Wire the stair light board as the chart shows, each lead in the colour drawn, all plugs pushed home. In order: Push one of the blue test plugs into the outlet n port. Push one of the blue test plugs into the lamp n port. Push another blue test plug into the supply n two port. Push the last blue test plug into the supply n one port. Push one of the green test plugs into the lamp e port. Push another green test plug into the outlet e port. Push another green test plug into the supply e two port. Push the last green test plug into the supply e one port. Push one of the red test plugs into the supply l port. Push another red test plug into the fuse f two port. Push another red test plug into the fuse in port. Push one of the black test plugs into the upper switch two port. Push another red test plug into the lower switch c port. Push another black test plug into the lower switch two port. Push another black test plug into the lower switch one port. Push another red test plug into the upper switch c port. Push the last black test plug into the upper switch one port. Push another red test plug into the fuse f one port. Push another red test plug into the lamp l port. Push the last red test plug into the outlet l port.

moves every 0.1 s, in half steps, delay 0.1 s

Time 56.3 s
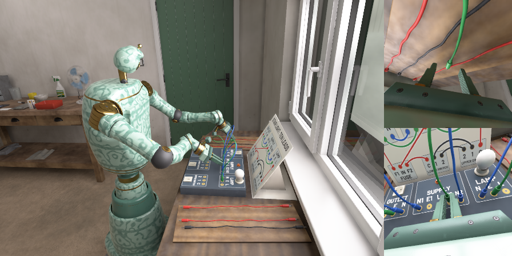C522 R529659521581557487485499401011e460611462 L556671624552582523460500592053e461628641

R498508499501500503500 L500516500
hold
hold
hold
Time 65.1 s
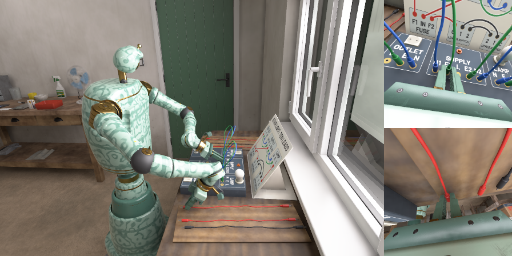C522 R481673457443582503495500400011e449600437 L530661535583555487484500401011e481616614

L499516502
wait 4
R503500499
hold
hold
R502500501
hold
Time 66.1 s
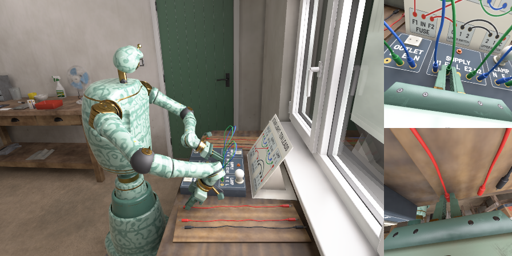C522 R481673457443582503495500400011e449600437 L530661535583555487484500401011e481616614

R502498501
R497476501 L499510502
R495448502 L499502502502500505510
R486418501499500497500 L499498502502500505508
R473396504500500496500
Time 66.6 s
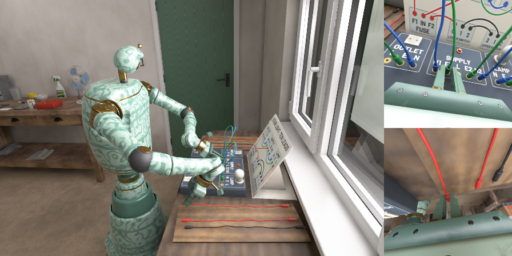C522 R481666458444583503495500400011e448597434 L530662536582556487484500401020e481616614

R454390505500500491500
R437400507500500491500 L496496500
R410426506 L481482501501500507500
R388452501501500507500 L462464507501500514500
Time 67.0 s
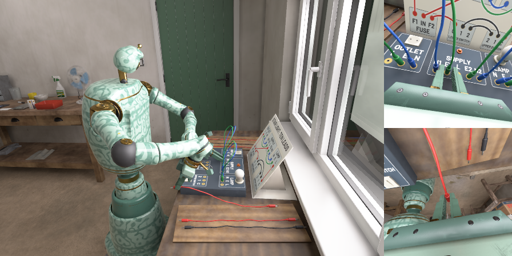C522 R470645459450587502495500400011e438584423 L530661536581557487484500401019e481616614

R375470496500500516500 L444452531505500525500
R371480494501500519500 L435454561506500535507
R370486493502502522500 L441462589506500540500
R369490491501500523500 L452470606506500540500
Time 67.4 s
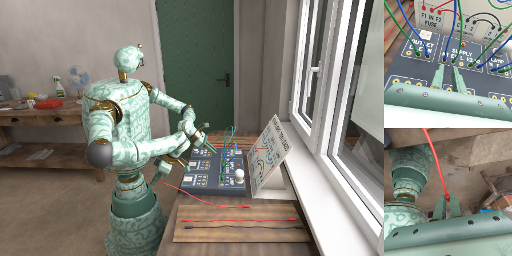C522 R445639458443582503495500400011e422579415 L519652544568572489484499401026e481614621

R379492489501500523500 L469480617509498543500
R397496492501500519500 L483488620509498546500
R465494515500508500500 L496496621508498552500
R542488541498516474500 L505502621508498557500
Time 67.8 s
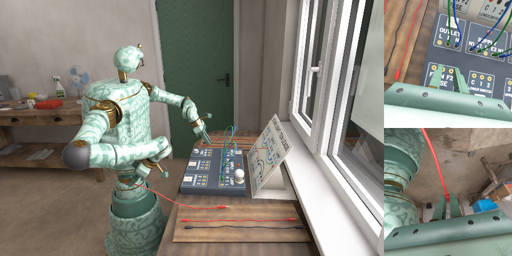C522 R423638456433574504495500400011e406578412 L513648568543590493484500401026e479606641

R594486562495516459500 L509510623509498564500
R608490574495510454500 L505516621510500569500
R607494585494504456500e593498521 L490520615511500576500
R604494590497502460500 L478526608510500578500
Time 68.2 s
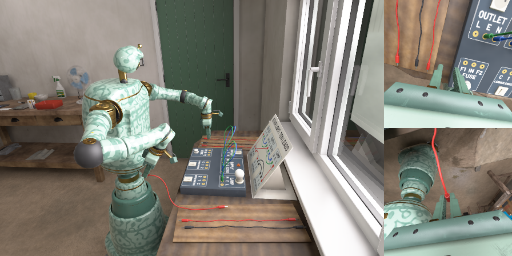C522 R441636470457590505486499401011e414578413 L514651593499600500485500401026e475597653

R600496593498502462500 L472528585508500561500
R599498594497500464500 L471526557506500540500
R599498594497500464500 L475522530505500521500
R600498593496500461500 L482518513
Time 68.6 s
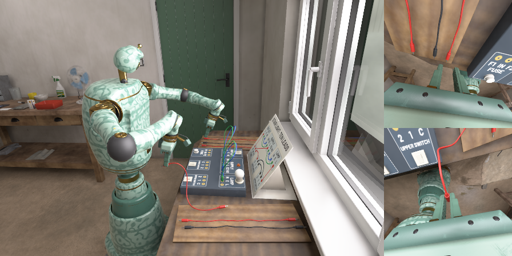C522 R462635488481598502486499401011e437578422 L509657608462592505485499401026e476595653

R601500591496500457500 L489512503
R603502592495500454500 L494506499
R604504594496500452500
R604506594495500450500
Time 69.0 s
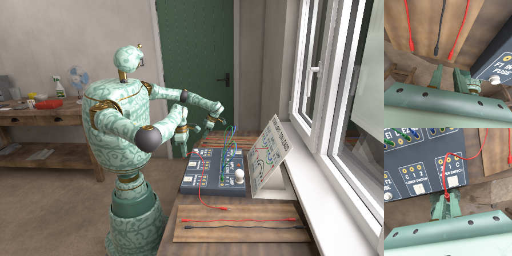C522 R486635510514599497485499401011e459580442 L507659609460591506485500401026e476596653

R603508592494500447500 L499500502
R604508590493500446500
R608512583493500442500
R613518572493500437500
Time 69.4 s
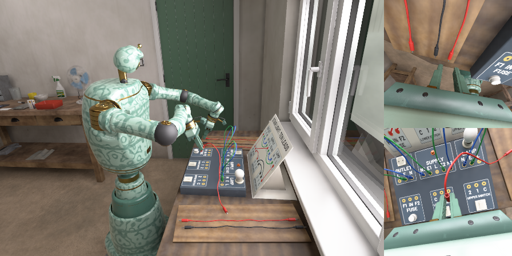C522 R505637526544589492485499401011e468583456 L507659609460591506485500401026e475596654

R608538536493500437500
R596558495493498442500
R568568475492498455500
R540562476496498470500
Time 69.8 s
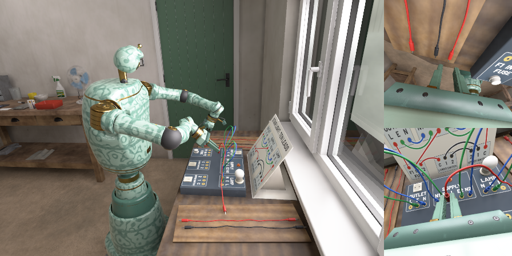C522 R527646531576564488485499401011e470594469 L507659609460592506485500401026e475596654

R517548486497498485500
R505534491
R499522497
R498512499
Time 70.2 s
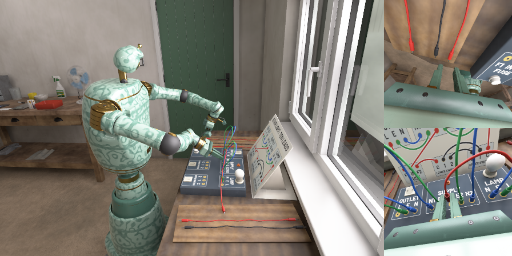C522 R530655528582556487485499401011e468600469 L507659609460592506485500401026e475596654

hold
hold
hold
hold
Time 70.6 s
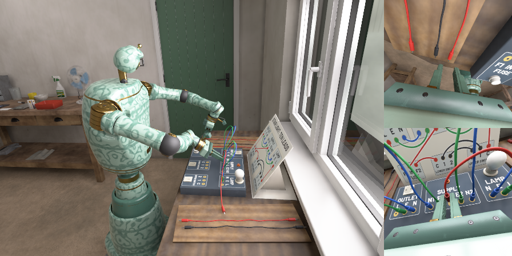C522 R530656528582556487486499401011e468601470 L507659609460591506485500401026e475596654

R500500500
R498500499
hold
hold
hold
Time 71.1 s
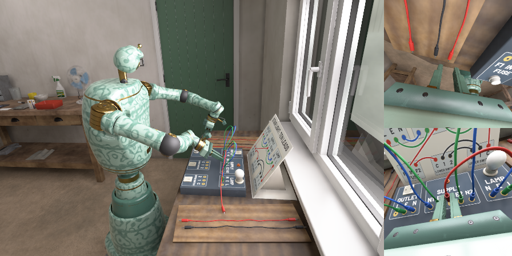C522 R530656528582556487486499401011e468601469 L507659609460591506485500401026e475596654

hold
R498502499501500503500 L495528497503504520495
R496508498 L493556496506508535500
R499516497 L494564494506508531500
R500518500 L497552496503504515500
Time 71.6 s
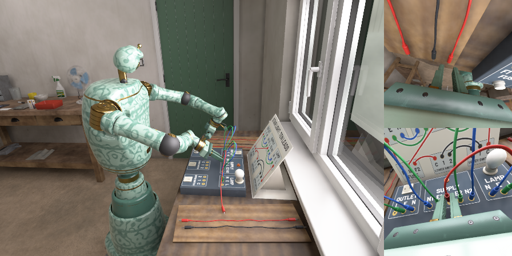C522 R530658528581557488485499401011e468601469 L506667608446584510482500402021e479599647

R497514501 L498536499
R497510501 L497524501
L500514500
hold
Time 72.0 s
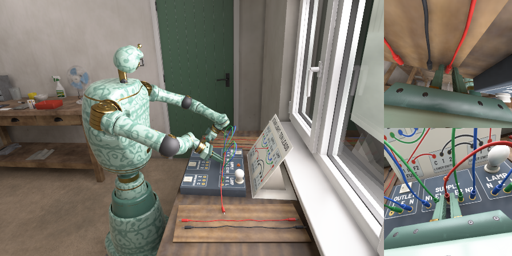C522 R530660528582556488485499401011e467603470 L505674608443581511481500402021e480604640

hold
R497518501 L500502500500500500494
R497528501 L500498500500500500479
R498526499
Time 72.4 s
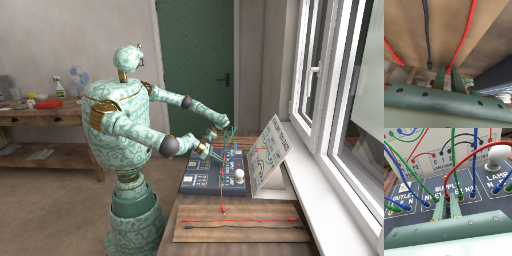C522 R530661528582556487485499401011e467603470 L506674608443581512481500402011e480604640

R498522499502500505500e502500505
hold
hold
hold
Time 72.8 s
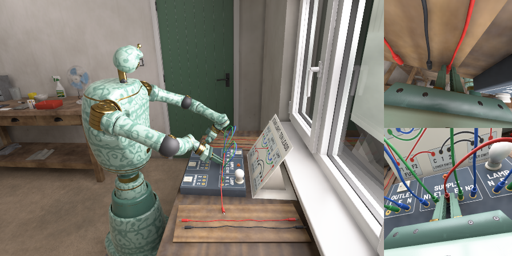C522 R530662528582556488485499401011e467603471 L505673608443582511481500402010e480604640

hold
R498508499
R498500499502500505510
R498500499500500504508
hold
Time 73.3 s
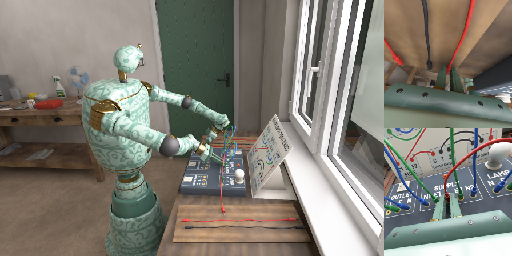C522 R530663528581557488485500401018e467603471 L506674608443581511481500402010e480604640

R497496501
R495494502501500503500
R476474503501500510500
R453454502507504517500
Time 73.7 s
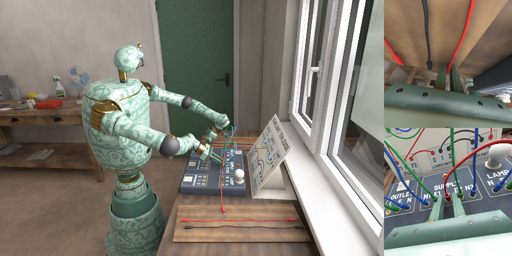C522 R529662528581558488485499401021e467603471 L506673608443582511481500402010e480604640

R436452484525528516500
R431462463545556509507e479522464
R440474447554574502500e471538466
R453482440555582495500e466544470
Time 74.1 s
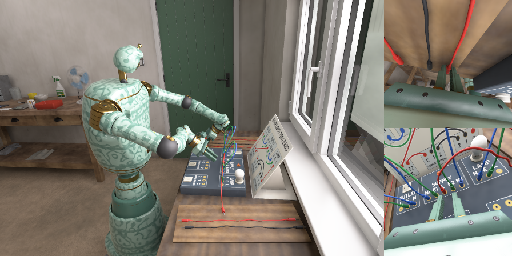C522 R518654525572568485467514407026e465603464 L506673608443581511481500402010e480604640

R459486437556584489500
R463488434553584486500
R468488433552586483500
R473488431549586481500
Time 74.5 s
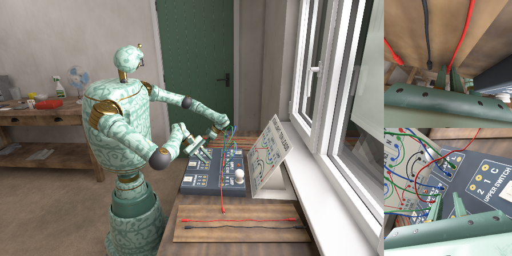C522 R509650513564572473426547451026e457612457 L506673608443581511481500402010e480604640

R479486430548586478500e460536481
R485486426546586475500e463530480
R491484420544586474500
R494482415543588471500e465516477
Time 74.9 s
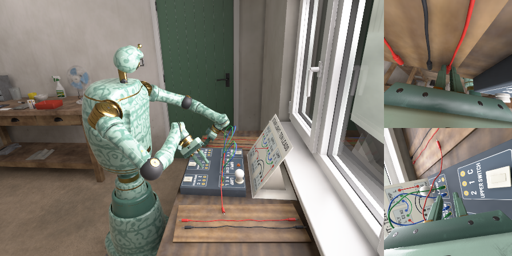C522 R504647499555574463426565519026e449619453 L506673608443581511481500402010e480604640

R498480410540588467500e484478457
R501480410537586465500e505432437
R504482413534584466500e516404432
R506486421535586464500e508420447
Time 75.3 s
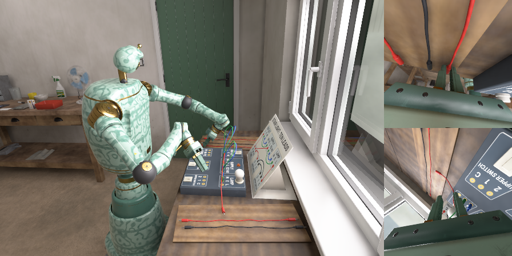C522 R504643481546575453471563572026e445615444 L506673608443581511481500402010e480604640

R511494433537586465500e500456470
R515502447537586465500e498482487
R524514456537586470500e502498501
R533526463539586473500
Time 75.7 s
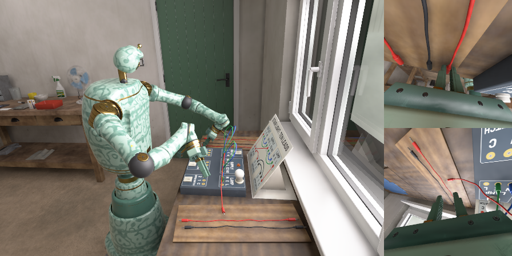C522 R506642466535578447535541584026e446604436 L506673608443582511481500402010e480604640

R540540467543586475500
R543546471542582477500
R540546472535568482500
R531542476525548488500e503524520
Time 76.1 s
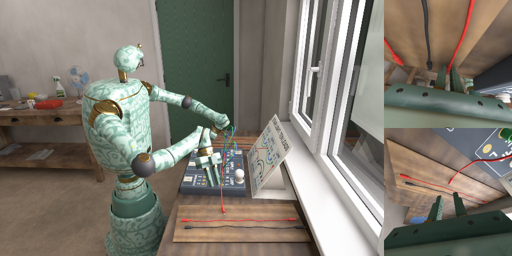C522 R514650459518587455585510552026e448606439 L506673608443582511481500402010e480604640

R518534480513524493500
R508522486504508497500
R503512490
R501506494
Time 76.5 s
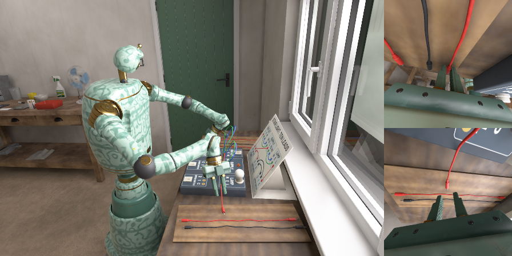C522 R519657454512591461595500532026e448609442 L506673608443581511481500402010e480604640

hold
R498500499
hold
hold
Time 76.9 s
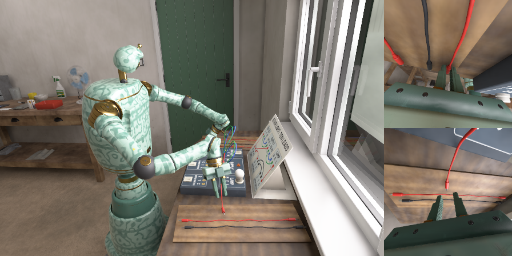C522 R519658453513591461595500532026e448610442 L506673608443581511481500402010e480604640

R504528488483500493505
R509558480468500487500
R506568485471498491500
R502556492485498494500
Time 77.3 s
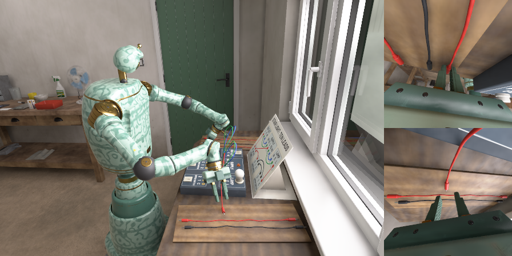C522 R520664451516586452595500532031e447613444 L506673608443582511481500402010e480604640

R499540497
R498526499498500499500
R499514502
R499506502
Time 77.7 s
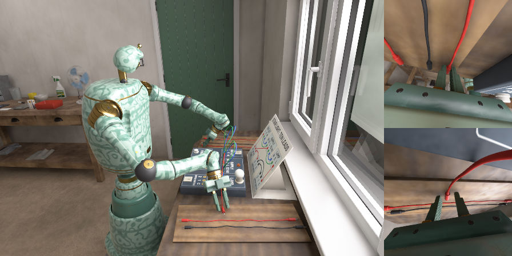C522 R520673450518582446595500532031e447616447 L506673608443582511481500402010e480604640

hold
hold
R500500500501500498488
R500498500501500498469
R500498500500500500500
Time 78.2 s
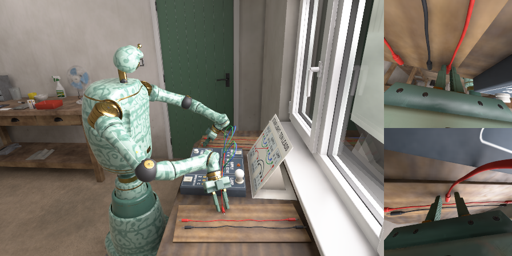C522 R520673450519582446595500532013e447616447 L506673608443581511481500402010e480604640

R500498500
hold
R497494501
R497468501
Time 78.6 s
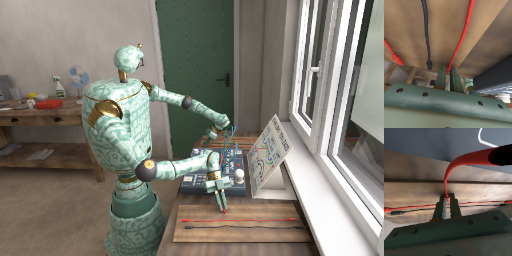C522 R520673450519582446595500533010e447616447 L506673608443581511481500402010e480604640

R495438502500498500500
R481408506499486506500e495472468
R465392515497472514500e491464459
R446392525491448525500e484460453
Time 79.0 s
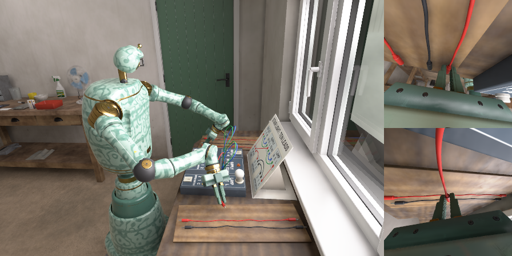C522 R519662451520582446593501537010e446613443 L506674608443581511481500402010e480604640

R433406536487428536500
R427418542483416541500
R430426546483412541500e492434459
R435436549481412540500e502416462
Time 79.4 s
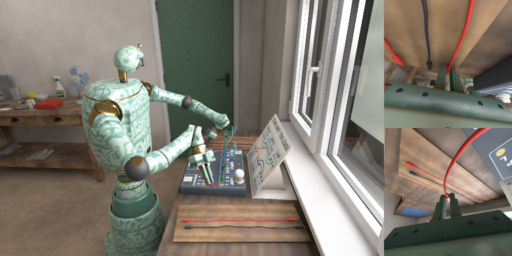C522 R506642458527583451564523573010e442605433 L506673608443581511481500402010e480604640

R440442552479412539500e510416473
R455448558476412537500e522430494
R471452566475410534500e532434508
R485456587473410533500e554438531
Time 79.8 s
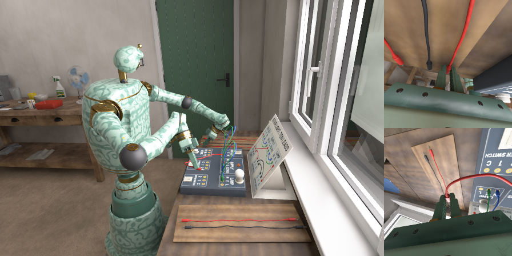C522 R494628471535584459492547588010e445586429 L506673608443581511481500402010e480604640

R493458605472410530500e569438553
R499466620471412528500e577442576
R504474623470412527500e574456586
R516486613467410523500e562480583
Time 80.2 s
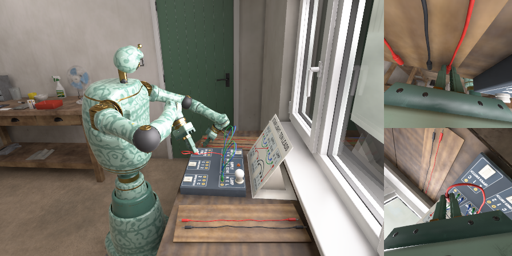C522 R493621490540585465440553559010e457577438 L506673608443581511481500402010e480604640

R533496599464410519500e548510576
R555500584461412513500e536530565
R573500576459412509500e526550562
R585500573455414503500e521554562
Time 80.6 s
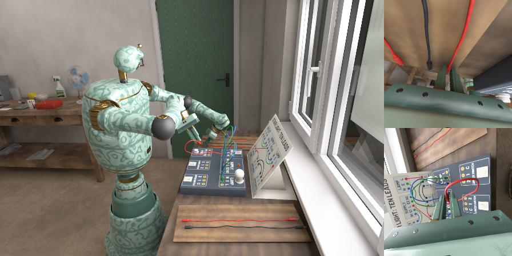C522 R500620511548583471413549496010e468576455 L506673608443582511481500402010e480604640

R588500577453416499500e517560566
R571500593453422495500
R543500610456432492500
R507502622465446490500
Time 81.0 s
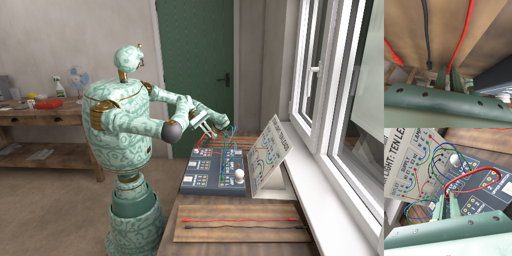C522 R517620527561576477433534434010e472587470 L506673608443581511481500402010e480604640

R480504626470458488500
R461510622473462488500
R454522614472464489500
R457556593470464488500e485534578
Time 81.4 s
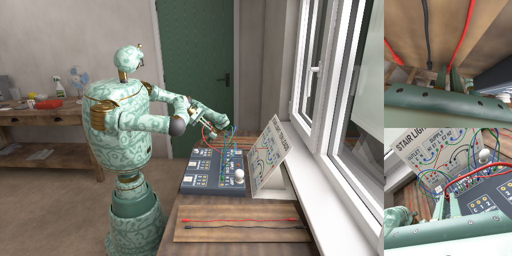C522 R515621553573566482461518409010e474588491 L506673608443581511481500402010e480604640

R466588568472466489500e479558557
R487610536481476492500
R509614514489488494500
R522596498
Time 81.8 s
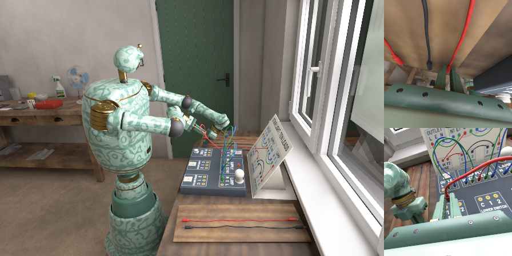C522 R509637568580558487483501401010e471597504 L506674608443582511481500402010e480604640

R522572496
R514548494
R505532496
R499518497
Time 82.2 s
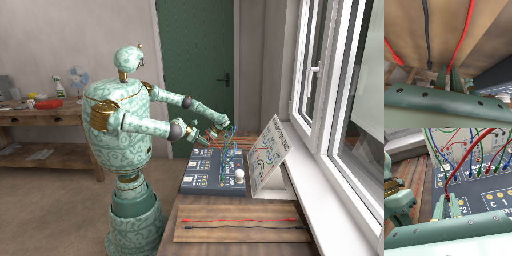C522 R513653568581557487485499401010e468602506 L506673608443582511481500402010e480604640

R500510500
R500504500
hold
hold
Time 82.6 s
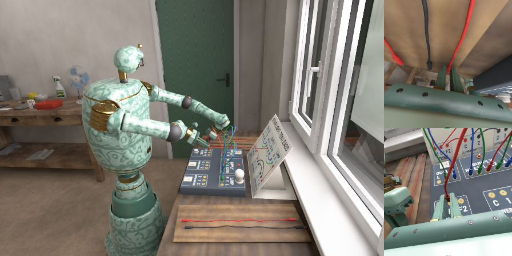C522 R513656568581557487485499401010e468603506 L506673608443581511481500402010e480604640

hold
R501504498501500503500
R501510498501500507500
R501514498
